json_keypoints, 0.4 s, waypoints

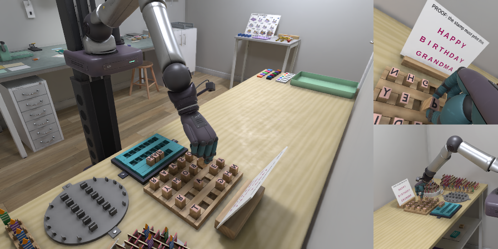R 738 -118 96, -1 1 -100, 97 -23 -1, 6, tips 14 32 124, 15 62 126, 7 45 63, -10 42 57, -22 41 52. Camera 1024 -537 503, -55 66 -51, 76 65 2
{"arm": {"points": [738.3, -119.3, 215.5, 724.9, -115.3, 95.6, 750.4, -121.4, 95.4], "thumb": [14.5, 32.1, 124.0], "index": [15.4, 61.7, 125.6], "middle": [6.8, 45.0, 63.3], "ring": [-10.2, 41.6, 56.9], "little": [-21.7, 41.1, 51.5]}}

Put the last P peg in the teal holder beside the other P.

{"arm": {"points": [701.3, -119.6, 216.0, 694.7, -111.5, 96.0, 707.1, -127.2, 95.9], "thumb": [19.9, 69.7, 104.6], "index": [23.7, 21.6, 102.7], "middle": [6.8, 45.0, 62.4], "ring": [-10.5, 41.8, 56.7], "little": [-21.7, 42.0, 50.6]}}
